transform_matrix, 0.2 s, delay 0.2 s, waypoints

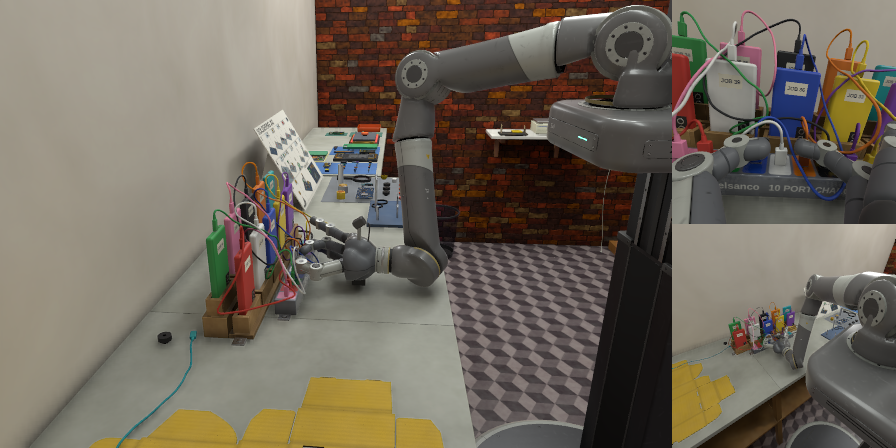R 662 -131 868, 99 -17 1, -17 -98 7, 27, tips 0 -28 155, 30 125 157, 0 23 160, -30 125 157. Base. Camera 582 951 1338, 0 -94 -34, -100 1 -1
matrix: 0.000 -0.167 0.986 0.662 0.068 -0.984 -0.166 -0.131 0.998 0.067 0.012 0.868; gripper: 0.027; thumb: 0.000 -0.028 0.155; index: 0.030 0.125 0.157; middle: 0.000 0.023 0.160; ring: -0.030 0.125 0.157
base: 0.000 0.000 0.000

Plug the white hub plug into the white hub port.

matrix: 0.002 -0.166 0.986 0.656 0.056 -0.985 -0.166 -0.127 0.998 0.056 0.008 0.870; gripper: 0.033; thumb: 0.000 -0.034 0.158; index: 0.030 0.124 0.156; middle: 0.000 0.022 0.161
